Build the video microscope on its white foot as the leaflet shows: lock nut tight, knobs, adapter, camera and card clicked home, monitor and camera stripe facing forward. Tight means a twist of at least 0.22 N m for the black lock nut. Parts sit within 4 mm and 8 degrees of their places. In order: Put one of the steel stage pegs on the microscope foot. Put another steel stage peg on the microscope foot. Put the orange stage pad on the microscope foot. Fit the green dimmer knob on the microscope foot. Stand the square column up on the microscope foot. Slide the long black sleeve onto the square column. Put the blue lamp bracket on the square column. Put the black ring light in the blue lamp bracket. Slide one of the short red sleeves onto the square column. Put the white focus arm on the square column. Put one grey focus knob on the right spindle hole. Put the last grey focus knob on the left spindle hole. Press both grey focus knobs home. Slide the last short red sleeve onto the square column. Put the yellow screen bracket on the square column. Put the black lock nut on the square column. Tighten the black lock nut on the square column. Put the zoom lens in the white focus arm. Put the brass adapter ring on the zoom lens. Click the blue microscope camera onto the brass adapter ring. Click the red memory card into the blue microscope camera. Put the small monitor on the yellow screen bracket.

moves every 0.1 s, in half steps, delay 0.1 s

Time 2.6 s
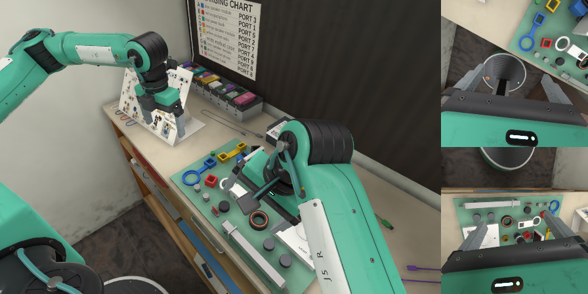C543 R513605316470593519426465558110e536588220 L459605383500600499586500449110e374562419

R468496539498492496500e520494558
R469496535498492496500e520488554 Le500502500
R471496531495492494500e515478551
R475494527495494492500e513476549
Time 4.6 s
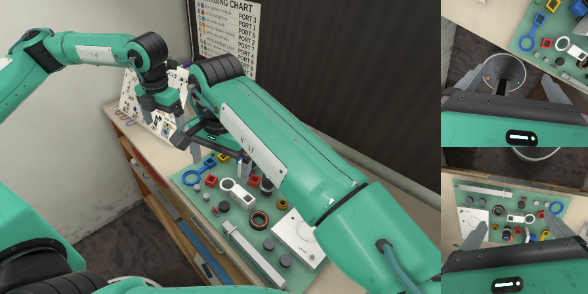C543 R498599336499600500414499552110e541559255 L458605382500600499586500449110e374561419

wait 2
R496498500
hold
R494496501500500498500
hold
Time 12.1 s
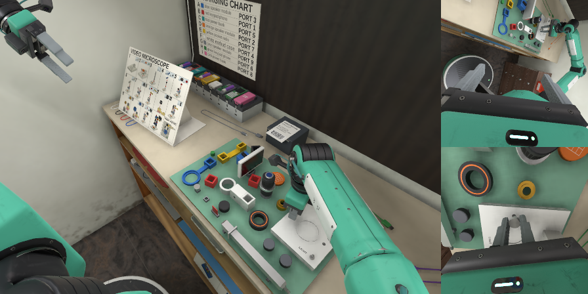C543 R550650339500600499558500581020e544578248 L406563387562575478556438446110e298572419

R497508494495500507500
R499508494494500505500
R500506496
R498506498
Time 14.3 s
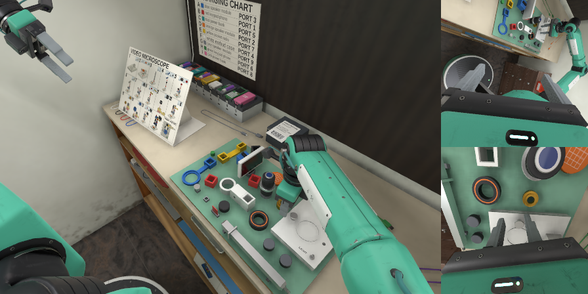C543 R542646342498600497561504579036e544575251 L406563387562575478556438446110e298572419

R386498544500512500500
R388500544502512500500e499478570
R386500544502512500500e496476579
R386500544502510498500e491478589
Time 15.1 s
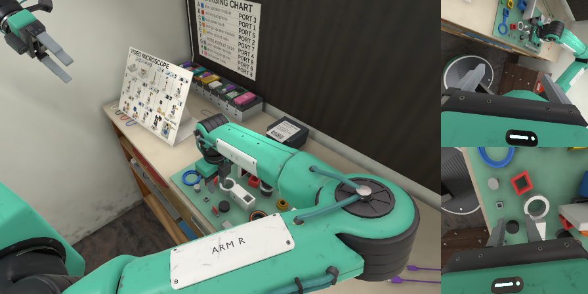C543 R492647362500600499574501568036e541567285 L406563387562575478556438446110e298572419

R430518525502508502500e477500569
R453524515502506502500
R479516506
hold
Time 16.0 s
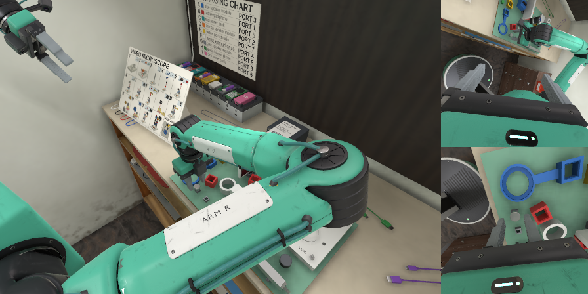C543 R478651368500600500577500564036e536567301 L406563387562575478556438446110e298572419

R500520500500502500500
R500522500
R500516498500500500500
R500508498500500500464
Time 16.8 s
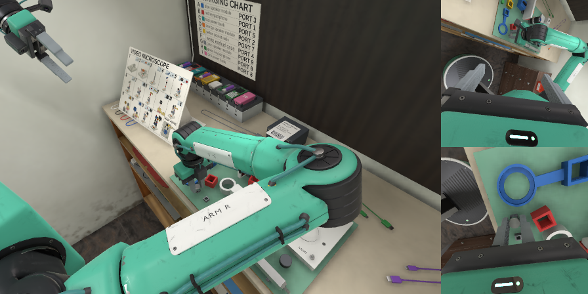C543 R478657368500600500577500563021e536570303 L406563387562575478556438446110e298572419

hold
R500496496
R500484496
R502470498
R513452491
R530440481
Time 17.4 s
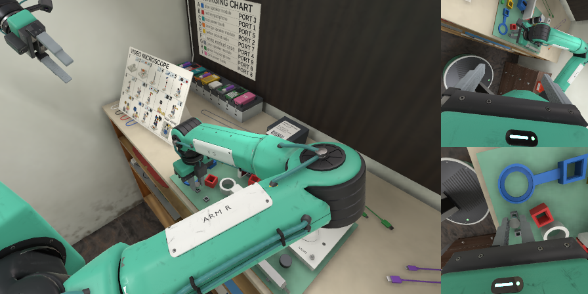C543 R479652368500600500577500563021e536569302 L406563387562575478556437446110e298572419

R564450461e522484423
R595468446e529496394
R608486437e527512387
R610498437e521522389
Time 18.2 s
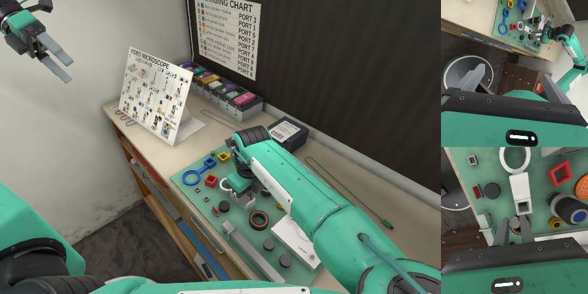C543 R519644345499600500577500563021e544571260 L406563387562575478556437446110e298572419

R610502437
R608502439
R610502438
R607504441
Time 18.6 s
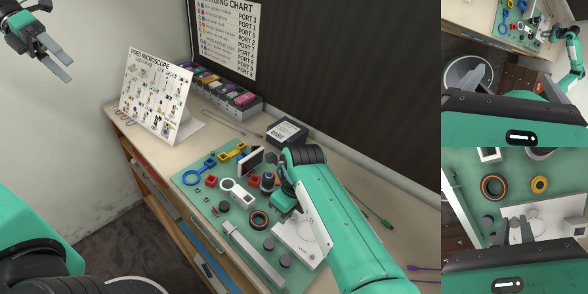C543 R544645331499600500577500563021e542578240 L406563387562575478556438446110e298572419

R595508446
R576514456
R550518473e497500492
R529520485
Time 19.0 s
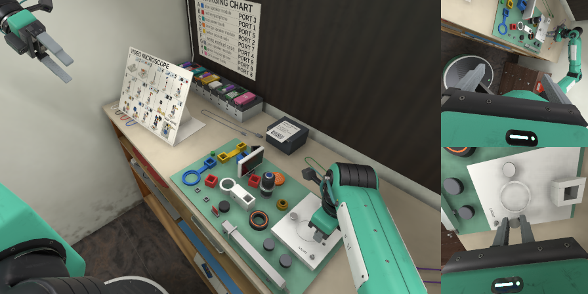C543 R563648320499600500577501563021e540583231 L407563387562575478556438446110e298572419

R512510495
hold
hold
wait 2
R496502498
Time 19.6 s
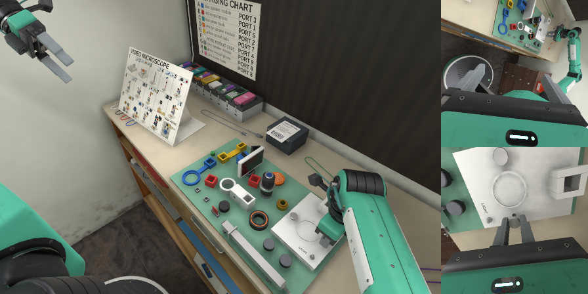C543 R566650319500600500577500563021e540583230 L406563387562575478556438446110e298572419

R496504498
R496506498
R498506500
R498506500
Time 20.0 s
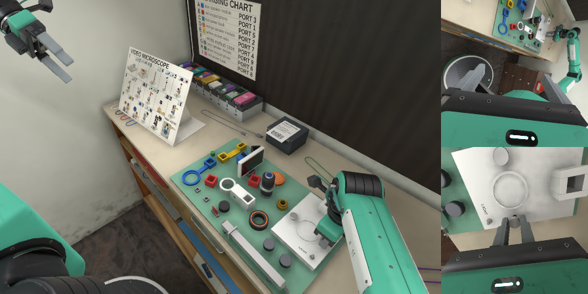C543 R566652319500600500577500563021e540583230 L406563387562575478556438446110e298572419

R498506500
R498508498
R498508498
hold
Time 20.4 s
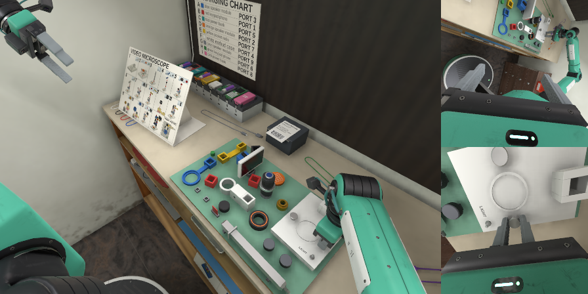C543 R566654319500600500577500563021e540583231 L406563387562575478556438446110e298572419

hold
R498500498
hold
R498500498498500500515
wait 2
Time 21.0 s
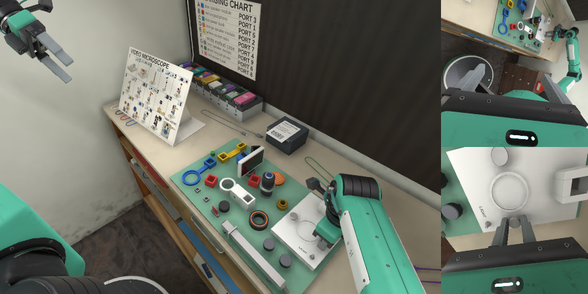C543 R566654319500600499577501563034e540583231 L406563387562575478556438446110e298572419

hold
R498496498
R498494498
R498484500
R498470500
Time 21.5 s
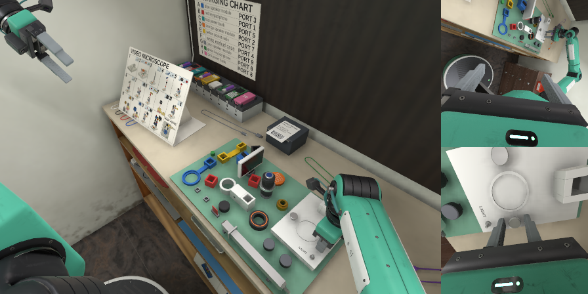C543 R566654319500600499577501563036e540583231 L406563387562575478556438446110e298572419

R493458511500504498500
R487452529500510498500
R477452555500516500500
R470458579500522500500e515462571
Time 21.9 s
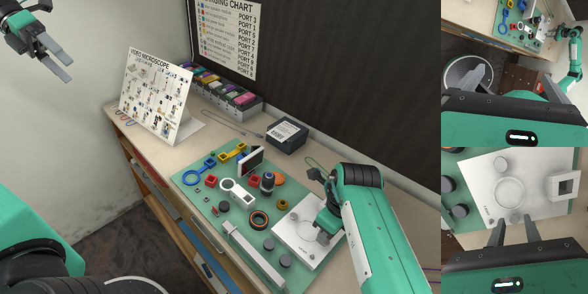C543 R564646322500600499580500560036e541581233 L406563386562575478556438446110e298572419

R463464594500526500534
R462466600502526500500
R462468600502526500500
R462468598500526500500
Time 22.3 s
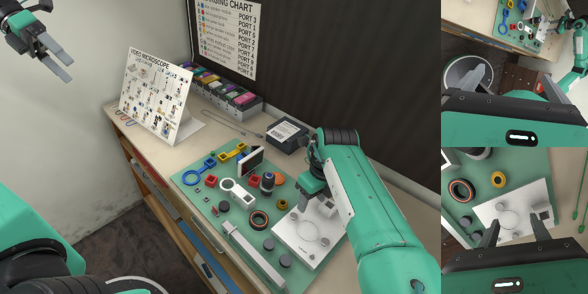C543 R558638342500600499589500545069e544574251 L407563387562575478556438446110e298572419

R462470598500524500500
R462476598502524500500e490470604
R465498592502522498500
R468534582502518498500
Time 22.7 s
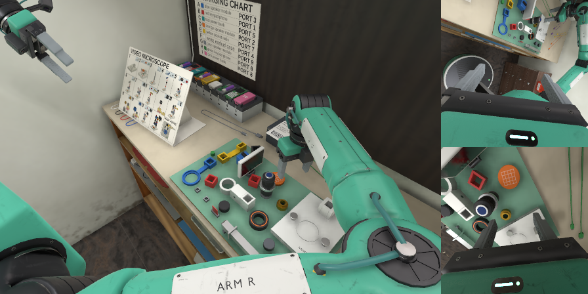C543 R550632364500600499596501526070e543567272 L406563387562575478556438446110e298572419

R478566559502512500500
R491584529
R497580506
R500562498502500500500
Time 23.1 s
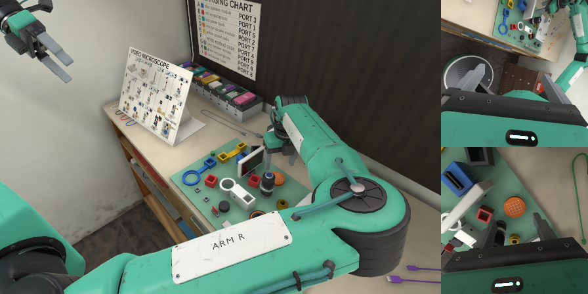C543 R545645378500600499599500517070e542571287 L406563387562575478556438446110e298572419

R500540496
hold
R498502498
hold
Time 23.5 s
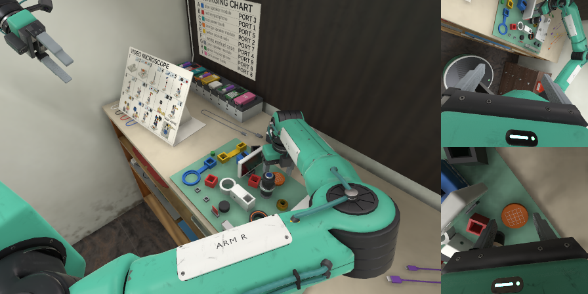C543 R545655378500600500599500517070e542575288 L406563387562575478556438446110e298572419

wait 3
R500498498
hold
R500498498
hold
hold
R500506498
R500514496
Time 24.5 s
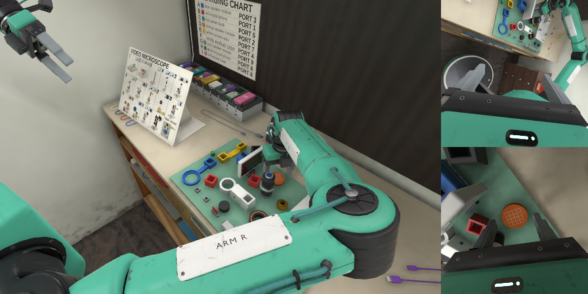C543 R545655378500600500599500517070e542575288 L406563387562575478556438446110e298572419

R500518496
R500514498
R500508500
R498504498500500500460
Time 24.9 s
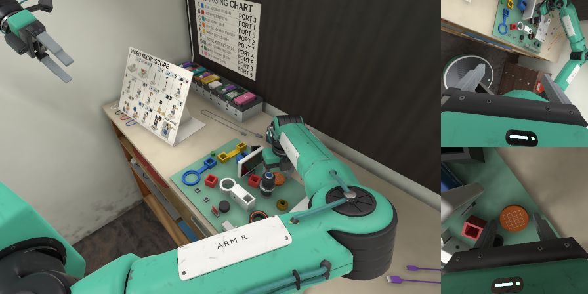C543 R545659378500600500599500517070e542577288 L406563387562575478556438446110e298572419

R498500498500500500460
R500498498500500500460
R500498498500500500490
R498498498500500500490
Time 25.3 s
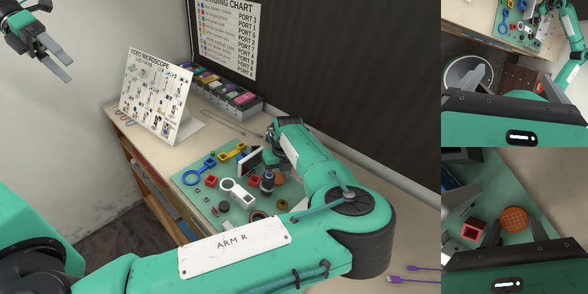C543 R546659378500600500599500517052e542577289 L406563387562575478556438446110e298572419

R498498498500500500490e497494508
R498498498500500500490
R498492498
R500482498
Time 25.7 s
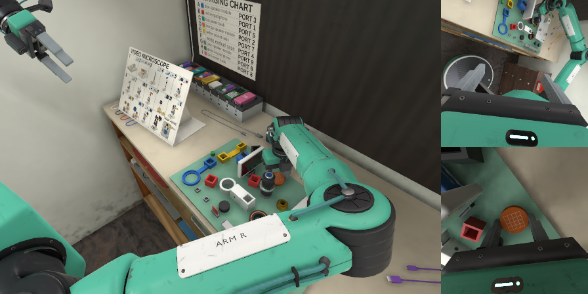C543 R545659378500600500599500517052e542576289 L406563387562575478556438446110e298572419

R500458498
R500432498
R501410490
R504400476
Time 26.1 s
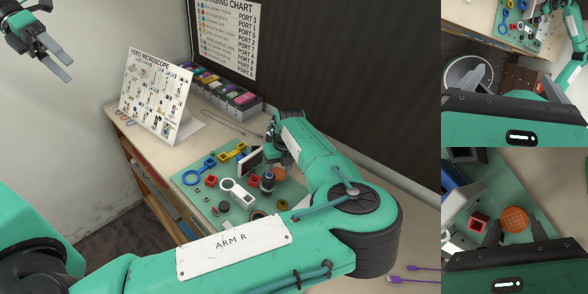C543 R546651378500600500599500517052e542573287 L406563387562575478556438446110e298572419

R512414444
R520440418e508482423
R524468399e509496409
R527492391e506510405
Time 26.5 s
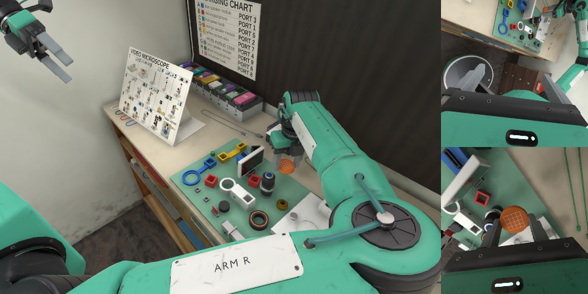C543 R548633367500600500599500517052e543567274 L406563387562575478556437446110e298572419

R527504391
R527510393
R524530401
R521550411
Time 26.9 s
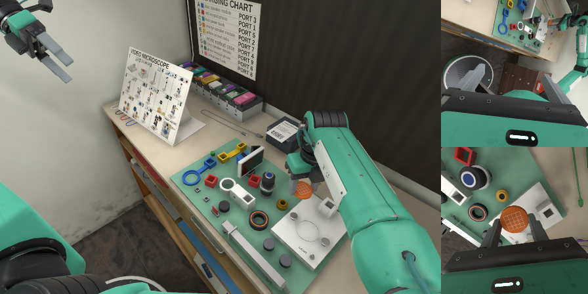C543 R554633343500600500599500517052e543571250 L406563387562575478556438446110e298572419

R514564438
R507566465
R501554486
R499536494
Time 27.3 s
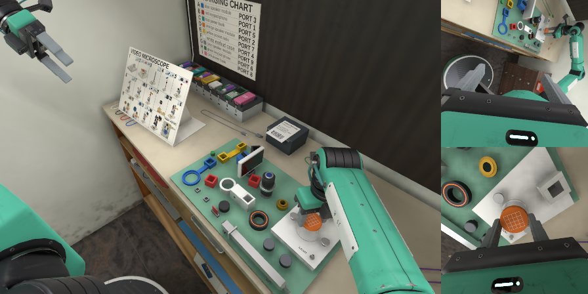C543 R558646329500600500599500517052e542579238 L406563386562575478556438446110e298572419

R498516498
hold
hold
hold
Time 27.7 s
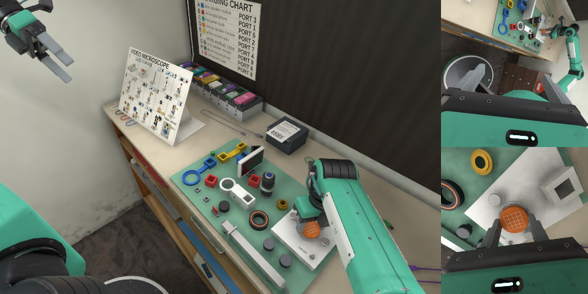C543 R558652328500600500599500517052e542580238 L406563387562575478556438446110e298572419

hold
hold
R498498500
R496498500
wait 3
R498500498
R498504498500500498500
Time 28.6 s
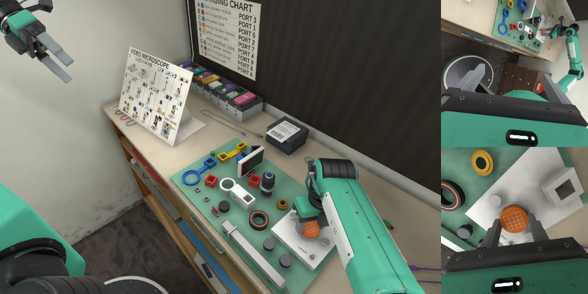C543 R558652328500600500599500517052e542580238 L406563387562575478556438446110e298572419

R500506498
R500506500
R498506500
R498506498
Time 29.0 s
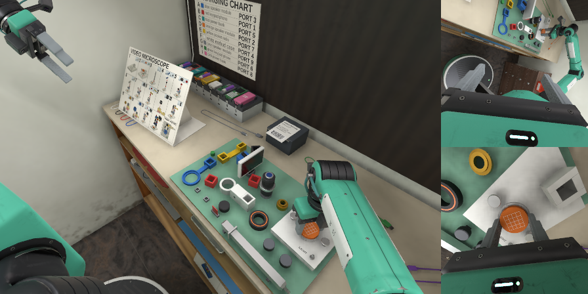C543 R558653328501600499599499517052e542581238 L406563387562575478556438446110e298572419

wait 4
R498500498
hold
hold
R498500498500500500518
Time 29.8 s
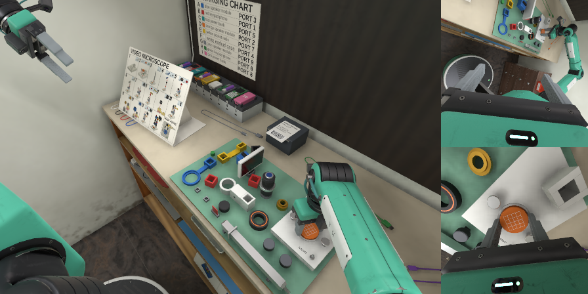C543 R558654328501600500599499517052e542581238 L406563387562575478556438446110e298572419

hold
hold
hold
R498496498
R498494498
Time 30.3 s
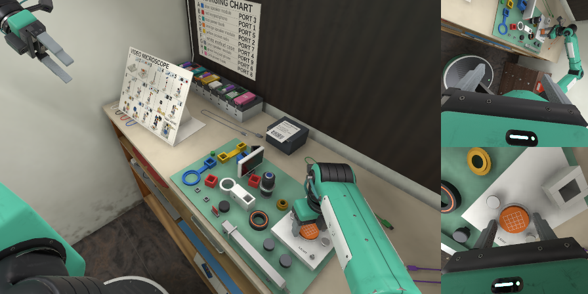C543 R558655328501600500599500517070e542581238 L406563387562575478556438446110e298572419

R498488498
R498478500e501490506
R482470504e501488508
R457466512e501486510
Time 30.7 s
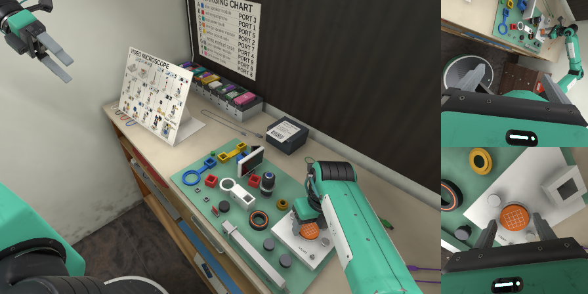C543 R558652328500600500599500517070e542580238 L407563387562575478556438446110e298572419

R428472523
R399484532
R383494538
R379500538e508476561
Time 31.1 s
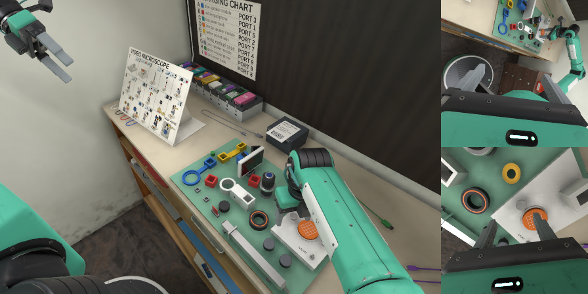C543 R543647333501600500599499517070e543577242 L406563387562575478556438446110e298572419

R379500538500500500461e507474572
R381500540e506476580
R386502548e502476598
R396502565e496472615
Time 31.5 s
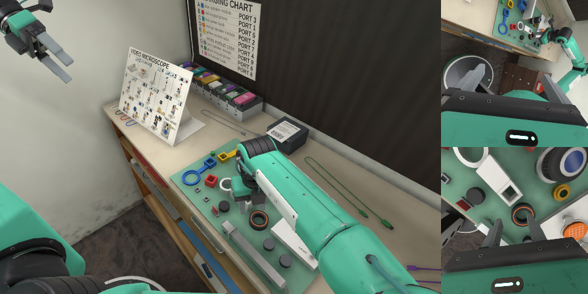C543 R517647342502600499599499517036e544572257 L406563387562575478556438446110e298572419

R414502585e489478626
R438502603e479488631
R457500615502500502500e471490626
R474500619
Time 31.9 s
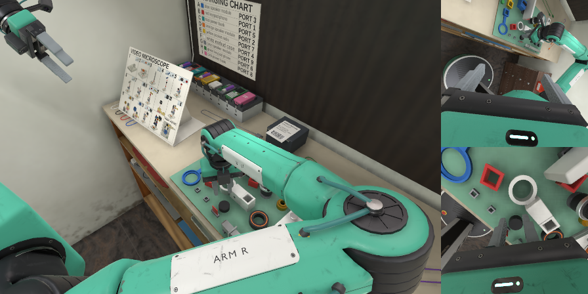C543 R498648361501600499599499517031e542567284 L406563387562575478556438446110e298572419

R482500622
R482502622
R482502620
R485506612
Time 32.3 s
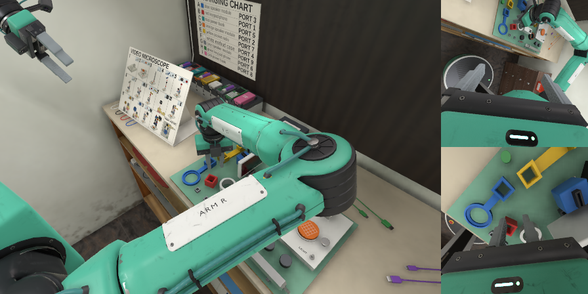C543 R493649388500600499599500517031e533568308 L406563387562575478556438446110e298572419

R489512592e453518575
R494522563
R500520536
R501510512
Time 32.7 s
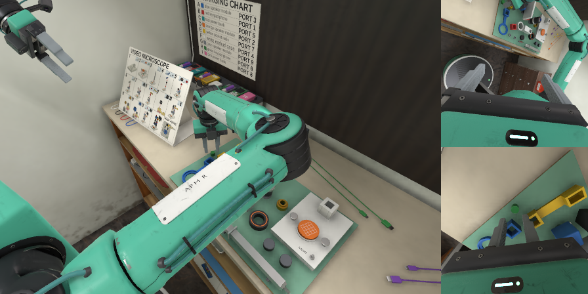C543 R490652408500600499599500517031e523572325 L406563387562575478556438446110e298572419

hold
hold
hold
hold
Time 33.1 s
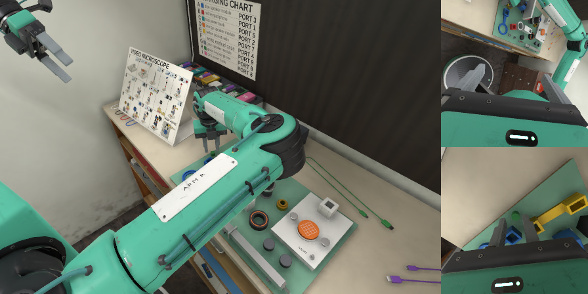C543 R490653410501600500599499517031e523573326 L406563387562575478556437446110e298572419

R502498498
R506498497
hold
hold
hold
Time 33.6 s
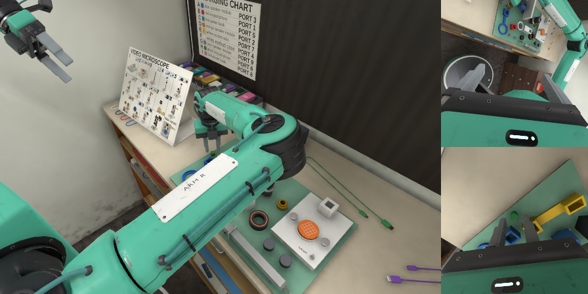C543 R490653410501600500599499517031e523573326 L406563387562575478556437446110e298572419

R500508498500500502500
R500516498
R502522498
R502522498
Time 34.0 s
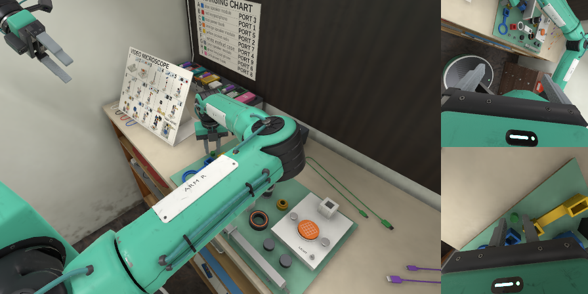C543 R490656410500600500599500517031e523574326 L406563387562575478556437446110e298572419

R500516496
R500506498500502500469
R500500498
hold
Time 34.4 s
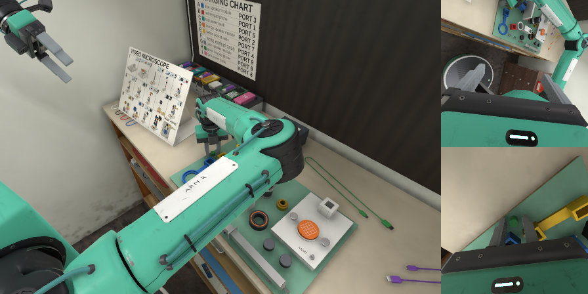C543 R491659410500600500599500516019e523576327 L406563387562575478556437446110e298572419

hold
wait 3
R500494498
R502484496
R504460483
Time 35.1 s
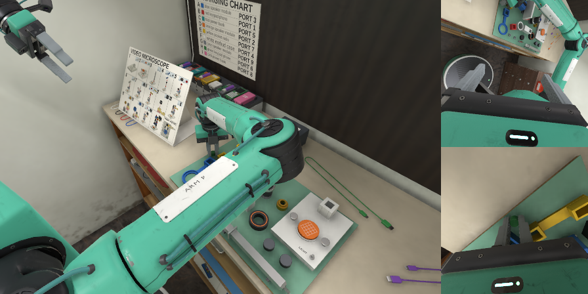C543 R491658410500600500599500516016e523576327 L406563387562575478556437446110e298572419

R511442467
R523446433
R534462402e548470417
R541480387
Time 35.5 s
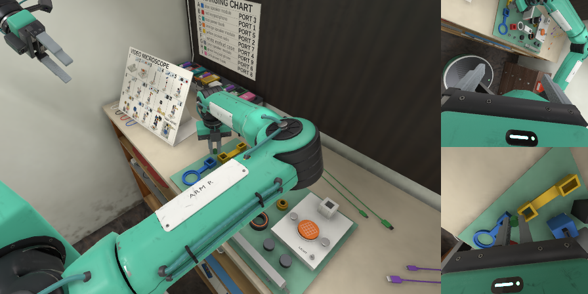C543 R494648400500600500599500516016e528570319 L406563387562575478556437446110e298572419

R540492383
R540496383
R540498383
R543498385e531506386
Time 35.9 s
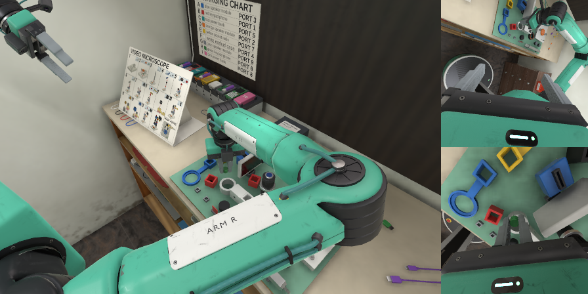C543 R503646374500600501599500516016e539568295 L406563387562575478556437446110e298572419

R549496386e522508383
R557496392e516516380
R568498397e510524376
R579498406e502528381
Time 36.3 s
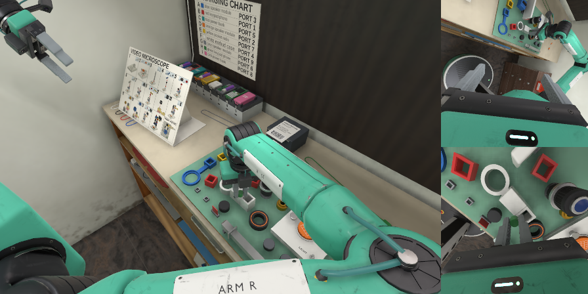C543 R514645351500600501599500516016e544570268 L406563387562575478556437446110e298572419

R583498411e494530386
R588498415e487534397
R590498416e483534407
R590496416
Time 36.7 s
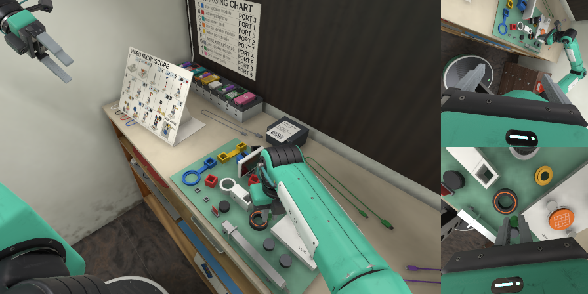C543 R533645331499600500599501516016e543577242 L406563387562575478556438446110e298572419

R584498421
R577504428
R564510441
R542516460
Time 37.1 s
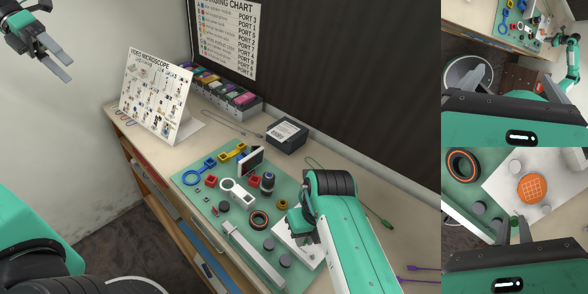C543 R551646314499600500599501516016e537585224 L406563387562575478556438446110e298572419

R524518477
R509510491
hold
hold
